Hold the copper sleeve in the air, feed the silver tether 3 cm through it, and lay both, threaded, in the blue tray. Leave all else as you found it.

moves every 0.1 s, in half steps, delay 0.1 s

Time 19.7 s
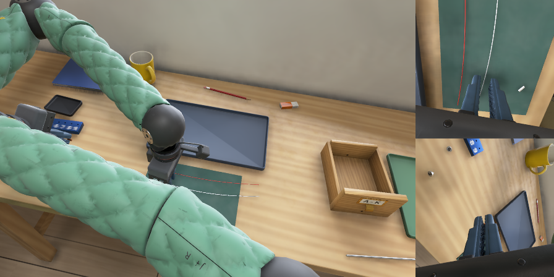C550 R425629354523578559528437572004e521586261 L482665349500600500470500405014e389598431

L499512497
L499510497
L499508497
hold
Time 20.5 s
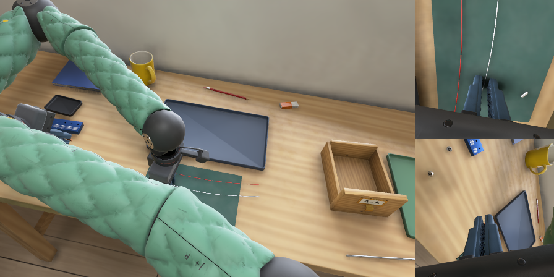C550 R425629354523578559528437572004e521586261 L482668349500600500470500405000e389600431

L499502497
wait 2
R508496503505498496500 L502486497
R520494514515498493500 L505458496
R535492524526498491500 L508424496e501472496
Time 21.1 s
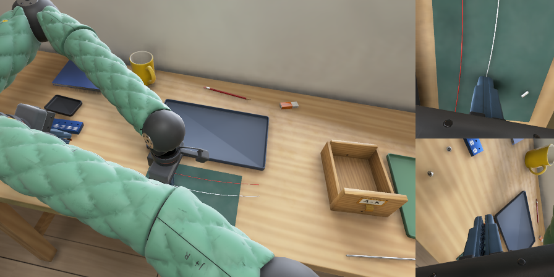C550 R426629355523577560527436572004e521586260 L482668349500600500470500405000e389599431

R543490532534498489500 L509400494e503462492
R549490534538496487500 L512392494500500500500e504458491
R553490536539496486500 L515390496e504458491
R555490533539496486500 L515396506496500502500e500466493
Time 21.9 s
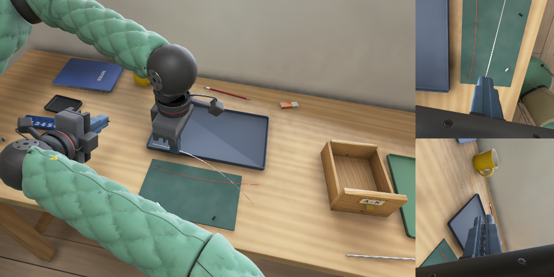C550 R446626368530537588512407535004e530597248 L487631352498600494470494405000e387585429

R541492511525498493500 L478468546485500504500
R539492507522498493500 L473476535489500505500
R538492502519498494500 L470484526492500504500
R530492499515498496500 L473490515496500502500
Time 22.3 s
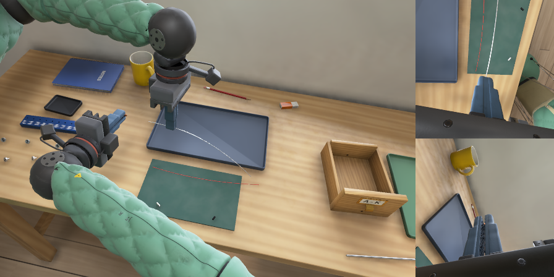C550 R456625372530517594505402517004e535607239 L483624363495598482470481406000e376589432

R523494494511498498500 L477494509497500501500
R513496495 L485496504
R508496496503500499500
L497498498
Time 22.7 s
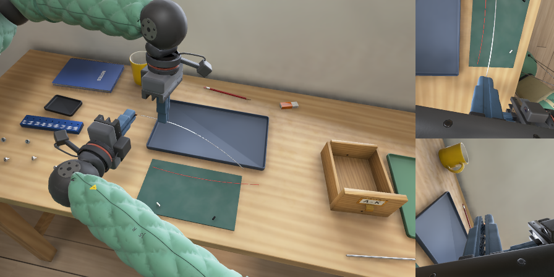C550 R460624371530511595503401510004e537610235 L479623365494598480470479407000e372590433

hold
hold
hold
hold
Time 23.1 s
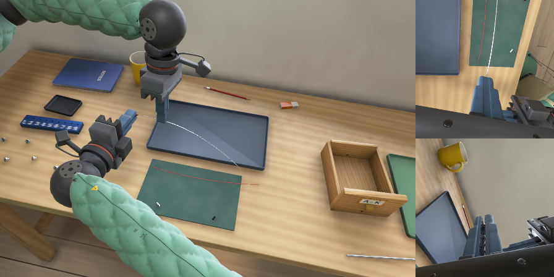C550 R461624371530511595503401510004e537610235 L479623365494598480470479407000e372590433

hold
hold
hold
hold
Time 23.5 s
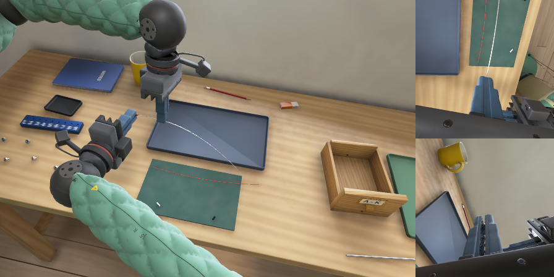C550 R460624371530511595503401510004e537610235 L479623365494598480470479407000e372590433

hold
hold
hold
hold
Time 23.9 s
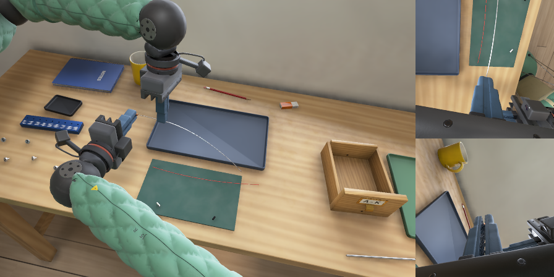C550 R460624371530511595503401510004e537610235 L479623365494598480470479407000e372590433

L497498498
L494498498
L494498498
hold
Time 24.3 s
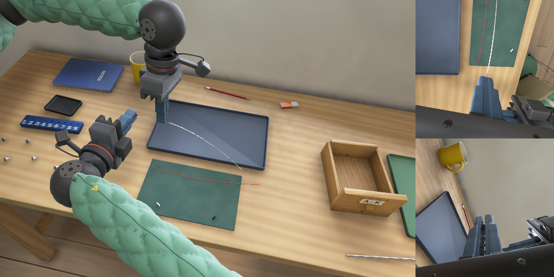C550 R460624371530511595503401510004e537610235 L478623365494598480470479407000e371590433

L497496498
hold
hold
hold
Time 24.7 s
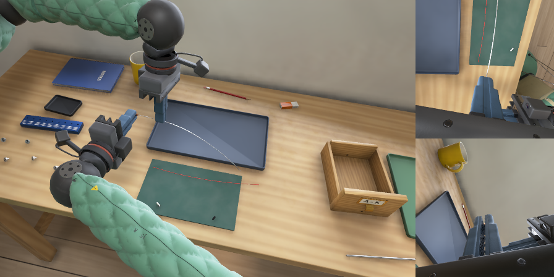C550 R461624371530511595503401510004e537610235 L478623365494598480470479407000e371590434

hold
hold
hold
L499498497
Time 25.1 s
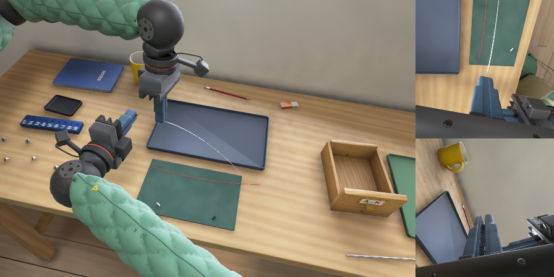C550 R460624371530511595503401510004e537610235 L478623365494598480470479407000e371590434

hold
L497498498
L494496498
L491496499
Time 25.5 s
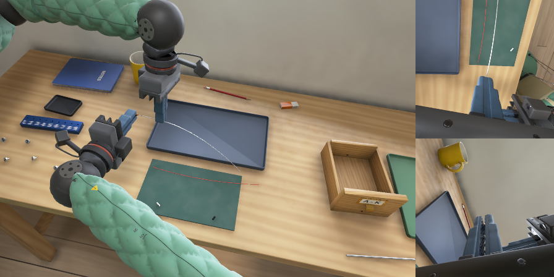C550 R460624371530511595503401510004e537610235 L477624365494598480470479407000e371590434

L491496499
hold
hold
hold
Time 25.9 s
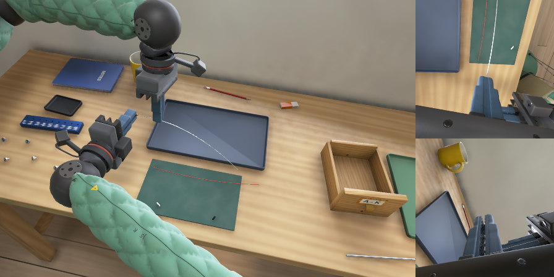C550 R460624371530511595503401510004e537610235 L476623366494598480470479407000e370591434

hold
hold
hold
hold
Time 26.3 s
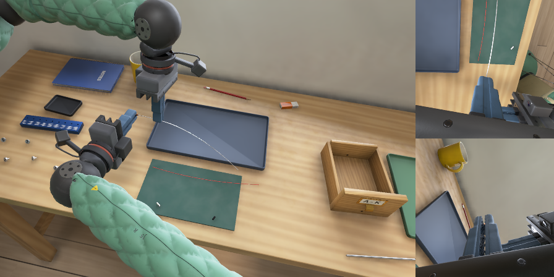C550 R461624371530511595503401510004e537610235 L476623366494598480470479407000e370591434

hold
hold
L493498500
L486498503
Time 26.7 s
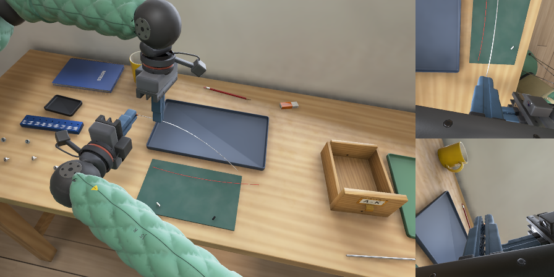C550 R460624371530511595503401510004e537610235 L476623366494598480470479407000e370591434

L478498504
L475498505e482502502
L475498505
L478498504
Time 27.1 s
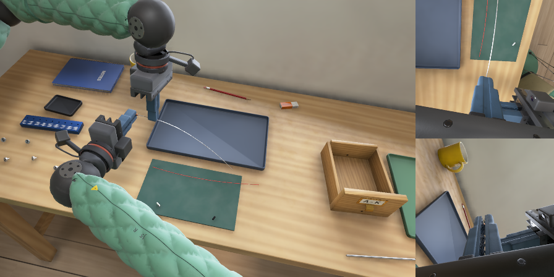C550 R460624371530511595503401510004e537610235 L473624367494598480470479407000e366591434

L482498502
L483498503
L486498503
L487498501
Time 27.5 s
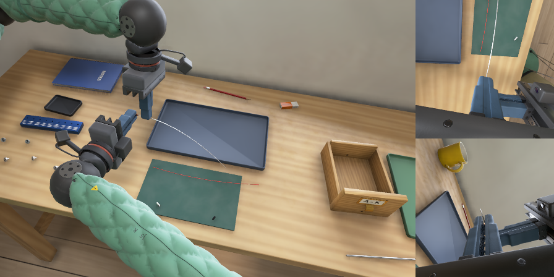C550 R461624371530511595503401510004e537610235 L468624368494598480470479407000e361592435

L491496499
L494496498
hold
L497498498
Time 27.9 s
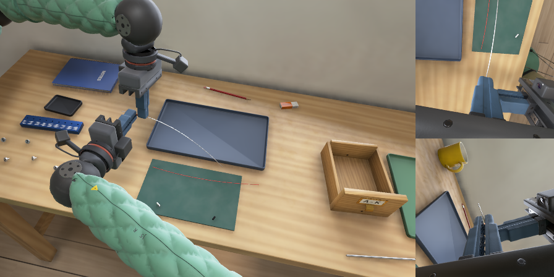C550 R460624371530511595503401510004e537610235 L467624369494598480470479407000e360592435

hold
hold
hold
R498496496500500500510
hold
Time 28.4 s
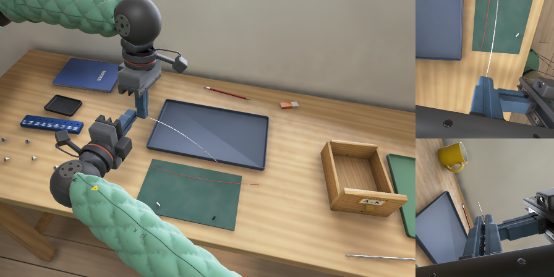C550 R460624371530511595503401510004e537610235 L466624369494598480470479407000e359593435

hold
R498498499
R496498495
R479494481e497496505
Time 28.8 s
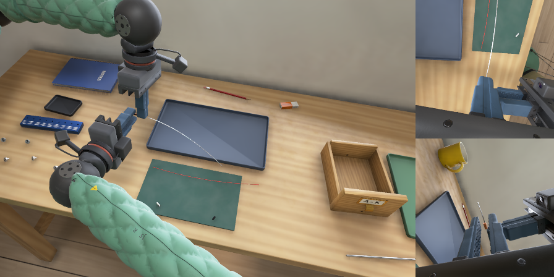C550 R460624371530511595503401510014e537610235 L467624369494598480470479407000e359593435

R456490465
R427486462
R409484474e479494563 L503496499
R404484509e464492592 L521498519506498499500
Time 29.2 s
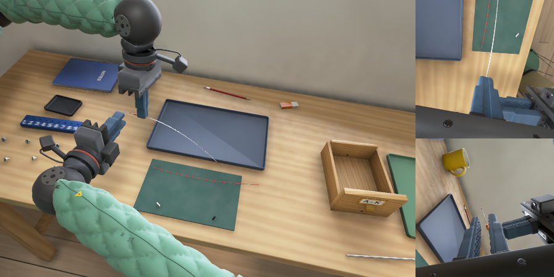C550 R452623366530511595503401510014e535608239 L466624369494598480470479407000e359593435

R413484542e454490602 L544500542511494498500
R431488562e451498595 L565502561515492496500
R445486562e459498577 L578502571516492494500
R464488548 L578508573518492495500
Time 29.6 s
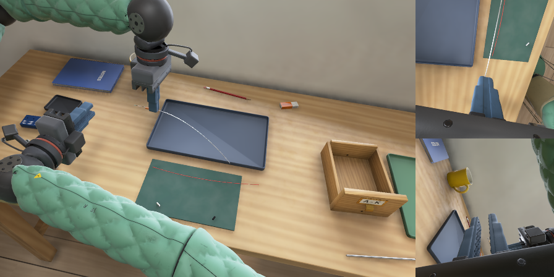C550 R435620373530511595503401510014e526606259 L475625377496599486473485405000e364591435

R476490532 L577516572519492496500
R487492515 L563538560518494495500e539506496
L541560543512494496500
R497496498 L513578523507496497500
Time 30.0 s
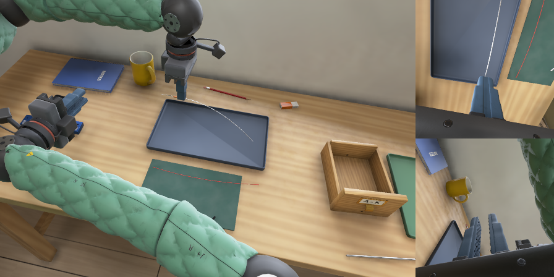C550 R430619381530511595503401510014e521605267 L491631392499600498478498402000e373592434

L493582507
L484580499
L482576498e487534508
L485566497e491528506
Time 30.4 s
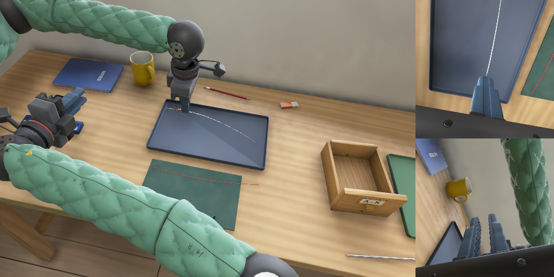C550 R429619381530511595503401510014e521605267 L490646395500600500479500402000e371598435

L487558498e495524504
L489552498
L494544498
L496536499
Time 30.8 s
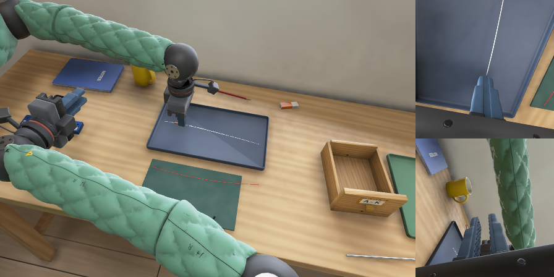C550 R429619381530511595503401510014e521605267 L488659395500600500479500402000e369602436

L497528498
L497520498
L498514496
L499506497
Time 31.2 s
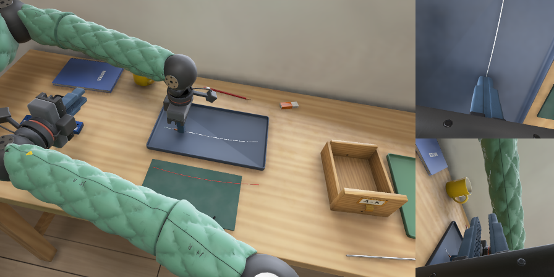C550 R429619381530511595503401510014e521605267 L487666395500600500480500402000e368605436

L499500497
hold
hold
L499496497500500500524
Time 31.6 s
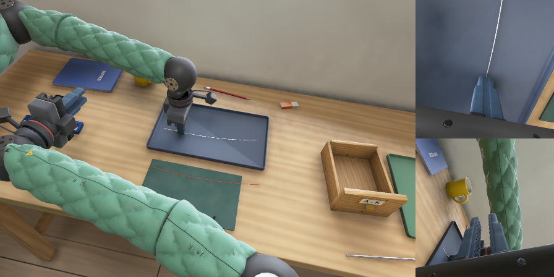C550 R429619381530511595503401510014e521605267 L487668395500600500480500402000e368606436

hold
hold
hold
L498486499
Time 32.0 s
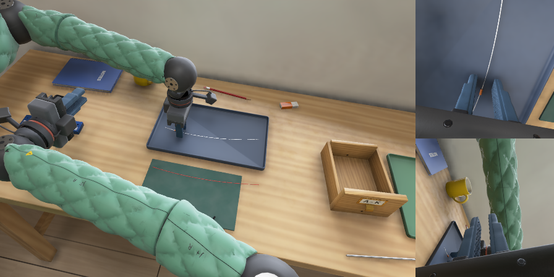C550 R429619381530511595503401510014e521605267 L487668395500600500480500402024e368606436

L497464498
L494438498e499478497
L494418498
L491416499
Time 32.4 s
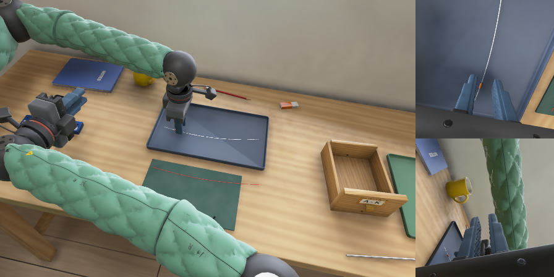C550 R429619381530511595503401510014e521605267 L486662395500600500480500402024e368603436

L491424499
L493442500
L496458499
L497472498
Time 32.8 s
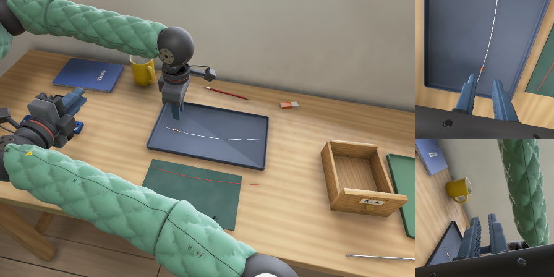C550 R429619381530511595503401510014e521605267 L485647395500600500479500402024e366599436

hold
hold
hold
hold
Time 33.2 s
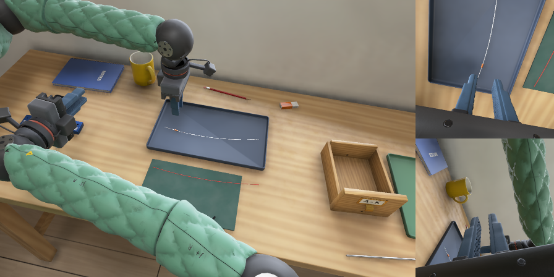C550 R429619381530511595503401510014e521605267 L485644395500600500479500402024e366598436

hold
hold
hold
hold
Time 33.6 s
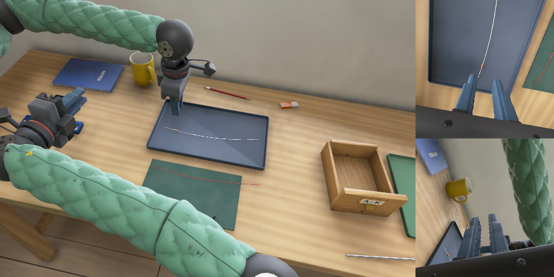C550 R429619381530511595503401510014e521605267 L485644395500600500480500402024e366598436

hold
L498496499
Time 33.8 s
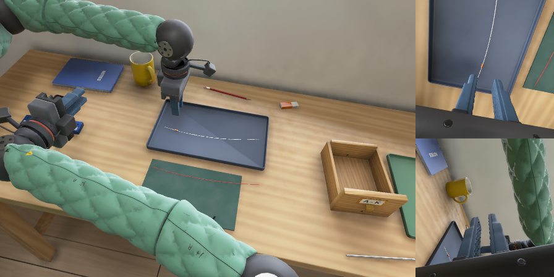C550 R429619381530511595503401510014e521605267 L485644395500600500480500402024e366598436

done
